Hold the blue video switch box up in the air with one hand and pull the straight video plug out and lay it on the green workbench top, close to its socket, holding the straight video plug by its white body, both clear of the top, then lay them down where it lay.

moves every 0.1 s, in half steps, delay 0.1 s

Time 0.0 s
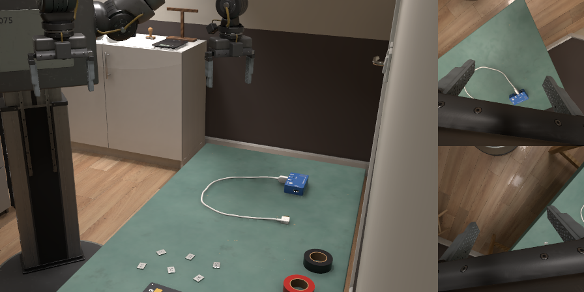C522 R415579526500600500590500544110e354497520 L512588586500600500590500544110e501497644

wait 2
L504498501
L511496503496500499500
L518494508494502500500
L526494512492502500500
L535494516491504498500
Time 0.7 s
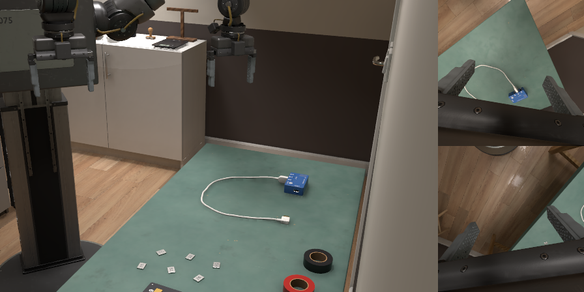C522 R416579526500600500590500544110e354497520 L514587586500600498590501544110e502498646

L542494518489504497500
L547494523485504498500
L552496526483506498500
L556500531483508496500e505532559
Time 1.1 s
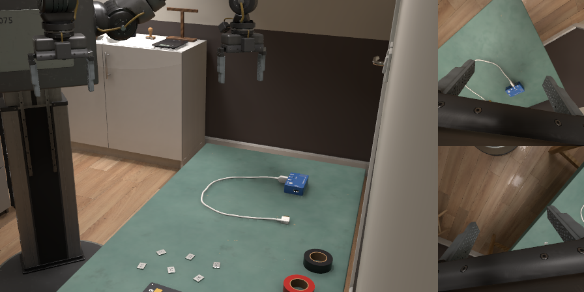C522 R416579526500600500590500544110e354497520 L522586590501600490591503541110e503502655

L558506533483510496500
L558512534483510496500
L558520534483512496500
L558530533480516495500e513572559
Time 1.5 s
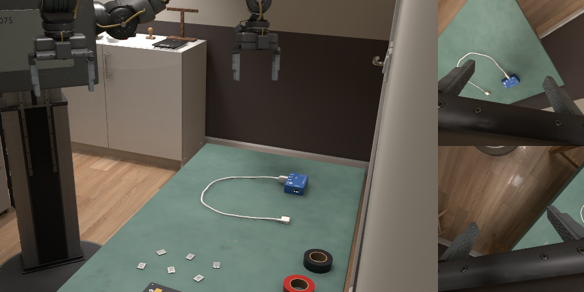C522 R416579526500600500590500544110e354497520 L533587596502598478594506535110e504509666

L555540529480518493500e515584552
L551552522482522492500e517588541
L544560511482524492500e518592528
L537568499483528492500e519596518
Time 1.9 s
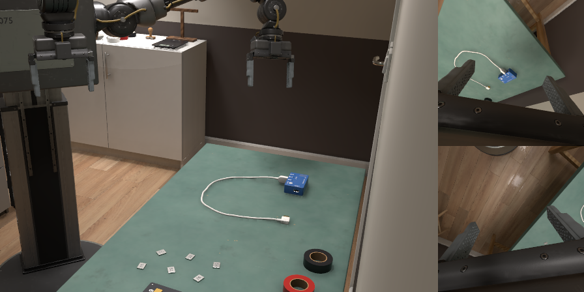C522 R416579526500600500590500544110e354497520 L544594602502594465597507522110e507524677

L529576484483532490500e521604503
L523580469485536489500e523600486
L516580450484540488500e524594467
L508576434486544485500e523590455
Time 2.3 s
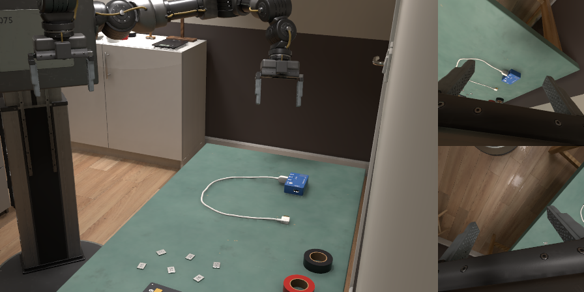C522 R416579526500600500590500544110e354497520 L550608599498589454600503500110e511544678

L501570417487548481500e524582440
L493562403490552476500e522568426
L490550389491556473500e522556408
L485536380492560469500e519542398
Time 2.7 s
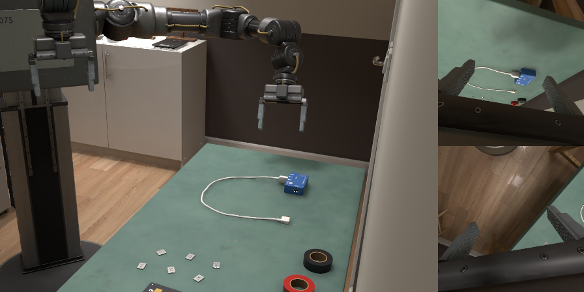C522 R416579526500600500590500544110e354497520 L551623584492585448595490469110e516560666

L484518376492560467500e518524392
L483504372492562463500e514506387
L482490373496564460500e507494383
L479484379500564459500e502480380
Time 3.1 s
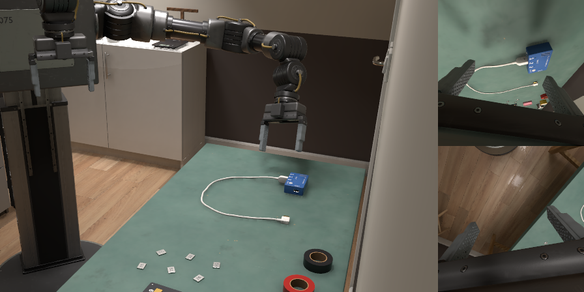C522 R416579526500600500590500544110e354497520 L548628560488584447570470435110e519566645

L475488395505562462500e497468383
L474500422512556468500e489460393
L479510450516548473500e489460408
L487514474519542477500e486462423
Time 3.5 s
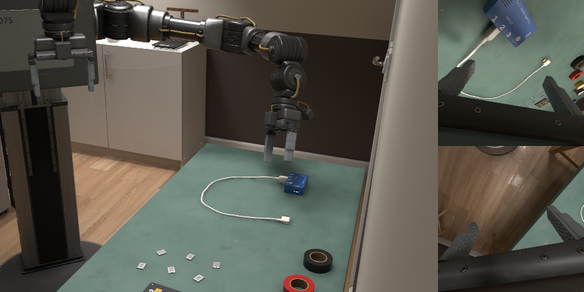C522 R416579526500600500590500544110e354497520 L544626540489588455528459413110e518560622

L498512490521536478500e483464432
L506506499522532480500e481466435
L515498502520528480500e484462444
L522488505518524481500e481464451
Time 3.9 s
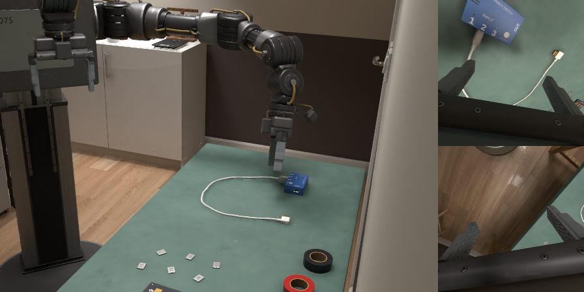C522 R416579526500600500590500544110e354497520 L543628536493595470498470405110e515553608

L527480509517522479500e481462459
L530476511517520479500e479462460
L533474514516516481500e481466466
L535472514514514482500e481472468
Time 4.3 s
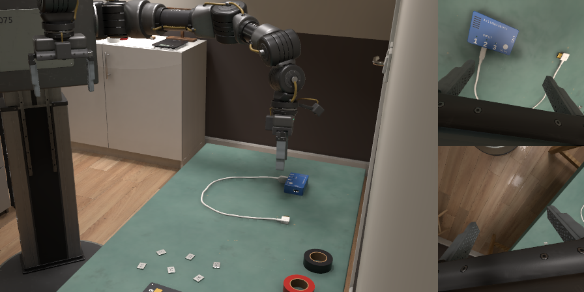C522 R416579526500600500590500544110e354497520 L548625538501598482480482404110e512546600

L533472516514512484500e486476479
L531474515513510486500e487478481
L527476516509506487500
L522478513508504490500
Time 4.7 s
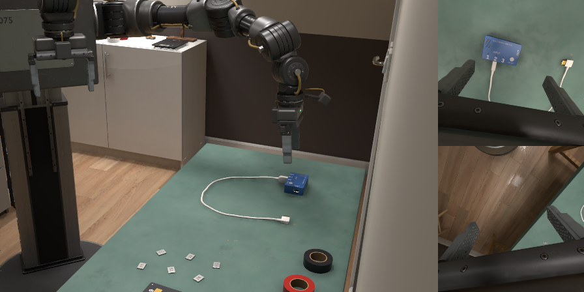C522 R416579526500600500590500544110e354497520 L554620541511599490470494405110e508541595

L517484510506504492500
L512488505505504495500
hold
hold
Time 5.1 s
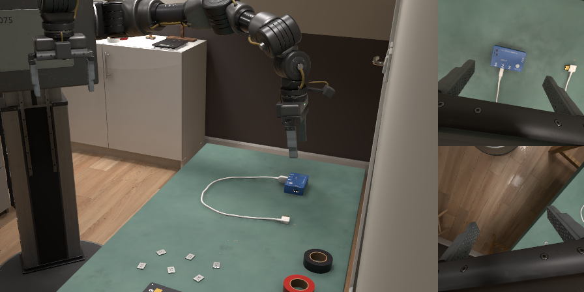C522 R416579526500600500590500544110e354497520 L558617543516599494467500406110e507539593

hold
R502502501501504498460 L500510500
R509504504505508497460e498502499 L500526500
R520510505511516493460e499506494 L500550502
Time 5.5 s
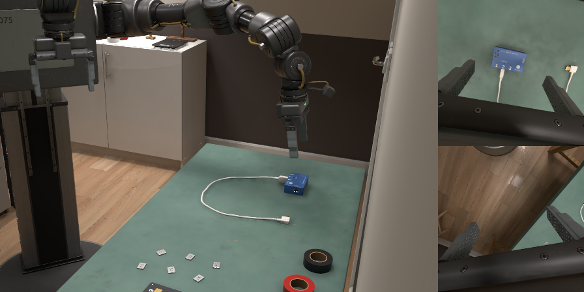C522 R416579527501600501590499543101e354497519 L558617543517598494467500406110e507539593

R531514508516524490460e498518484 L502570501
R538518511519530487465 L503582503500498500500
R542520512521532486500 L502584501
R544520509523534484500 L502572500
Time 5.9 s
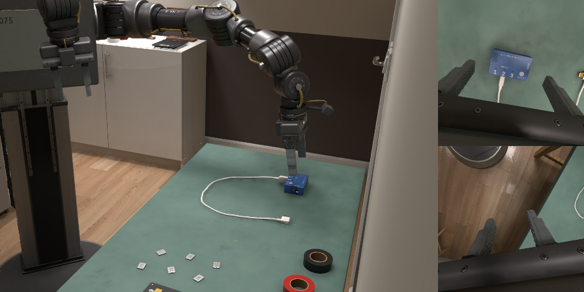C522 R422582528508599510596489527045e353501517 L559631543516599495468500405110e508546593

R544520511523534484500 L500558500
R542518512523534484500 L500542500
R542518512523534484500 L498532500500500500460
R544518509521534484500 L500516500500500500460
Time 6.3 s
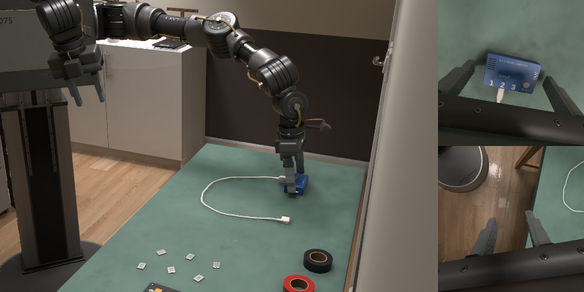C522 R431586530522595522597477502045e353511509 L559642543517598495468500405110e507554591

R546518511521534484500 L500506500500500500460
R544518509521534484500 L500500500500500500460
R544518509523534484500 L500498502500500500470
R544518509523534484500
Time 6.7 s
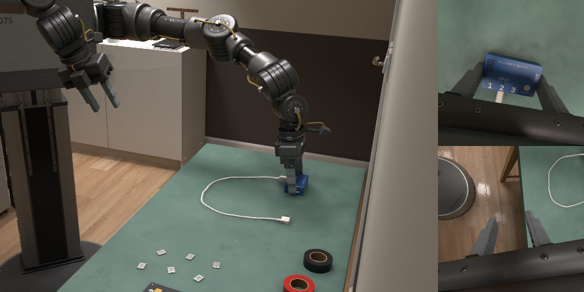C522 R440590532537589528592469476045e352521503 L559644543516599495468500405080e507556590

R544516509523534484500
R544516509521534484500
R545516507523534484500
R545516507521534484500
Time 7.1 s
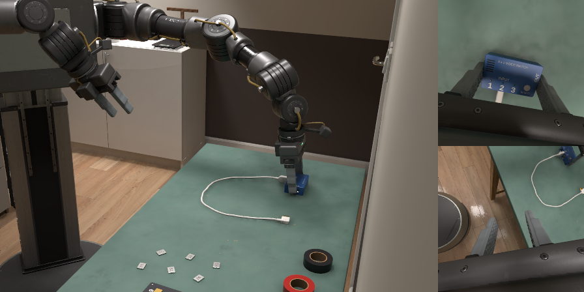C522 R448593534553580530580466451045e351533499 L559644543516599495468500405080e507556590

R543518505521534484500
R543516507521534484500
R543516505523534484500
R543516505523534484500 L498486500
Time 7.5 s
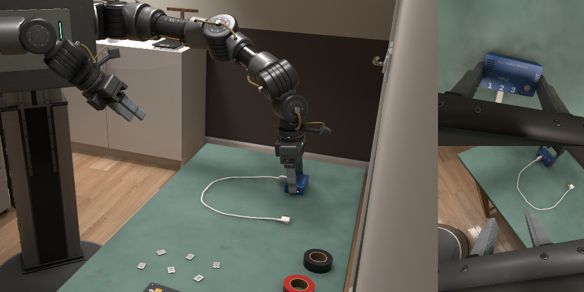C522 R457597535567569527563468429045e351545497 L559643543516599495468500405080e507556590

R543518505523534484500 L498470499
R543516505521534484500 L491442498
R542516504521534484500 L480424495500498500500
R542516504521534484500 L454418489500492500500
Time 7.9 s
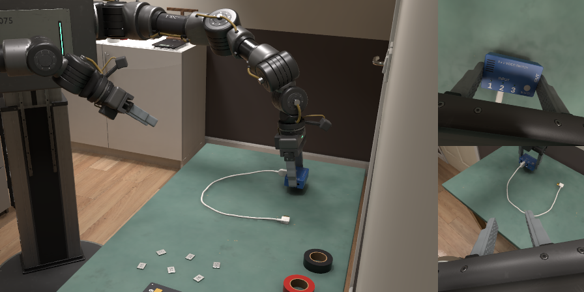C522 R466600536579558520542474413045e353557498 L558636543517598495468500405080e508552592

R544518503523534484500 L428430486500488500500
R546518503523534484500 L403452477500486500500
R550522502521534484500 L390470475500482502500e500470506
R556526502521534484500 L381484471500482502500e489466488
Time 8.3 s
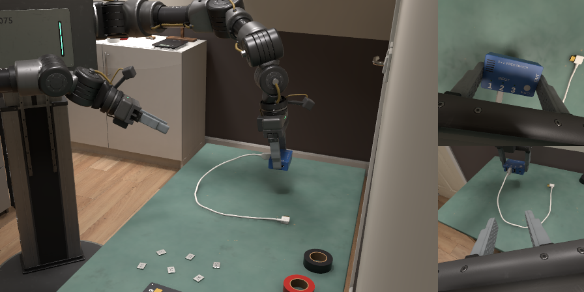C522 R475603536588547509518485403045e356569501 L544624540518598495476500403080e510542597

R562530499521534484500 L381488471500482502500e482462478
R570536498517530487500 L383490472500482502500e478468471
R576536497514522490500 L395488476500482502500e475470465
R564532498507512494500 L421492483500488502500e477478469
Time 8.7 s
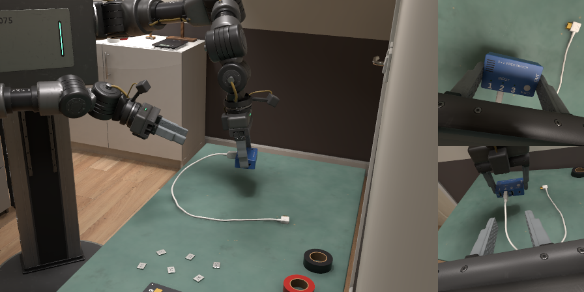C522 R487610536592539496496498400045e364581509 L521622534518598497488500401080e507536594

R543524499 L450496490500492502500e486492479
R520512499 L476498494e493498489
L489498497500498500500e497500495
hold
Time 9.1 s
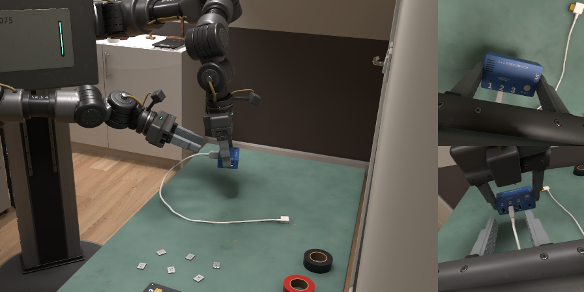C522 R495614536592538493493500400045e371585517 L513621532517599499493500400080e504533590

hold
hold
R508504500
R518510497
R529518499
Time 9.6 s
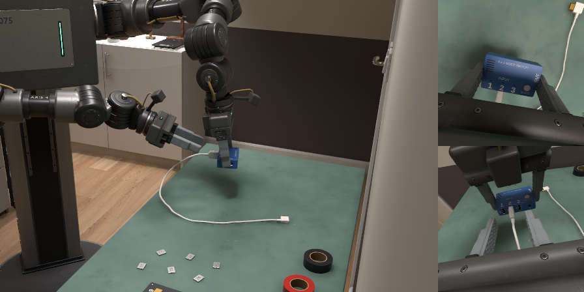C522 R496614536592538493493500400045e371585517 L512621532517598499493500400080e504533590

R532520498
R531520498
R524516496
hold
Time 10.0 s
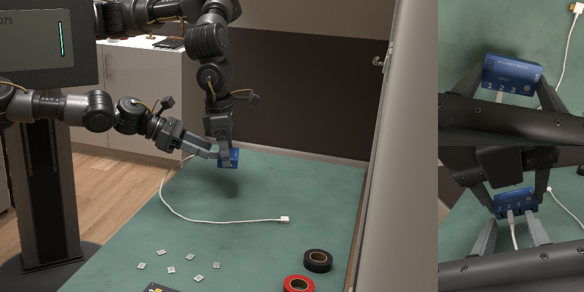C522 R502618535592538494493500400045e376585522 L512621532517598499493500400080e504533590

R504502499
hold
R500500500500502500460
R500500500500502500460
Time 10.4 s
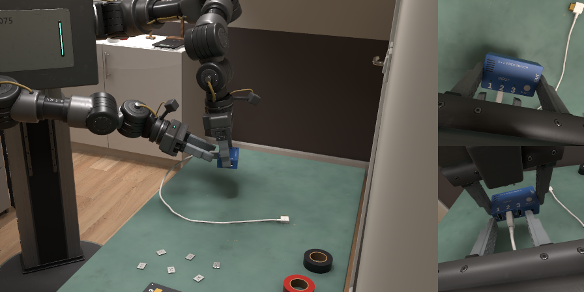C522 R503619535592538493493500400045e377585524 L512621532517598499493500400080e504533590

R498498500500500500460
R498498500
hold
hold
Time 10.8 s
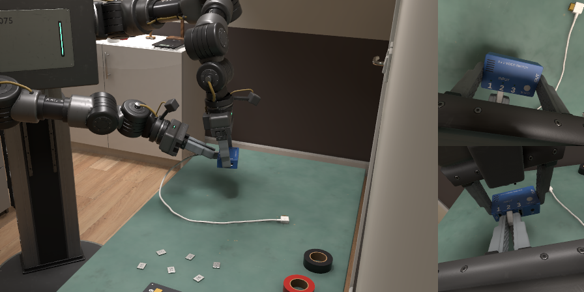C522 R503619535592538493493500400009e377585524 L512621532517598499493500400080e504533590

R498500499
R494500500
R487500499
R482500501
R476500502
R469500502500500500500
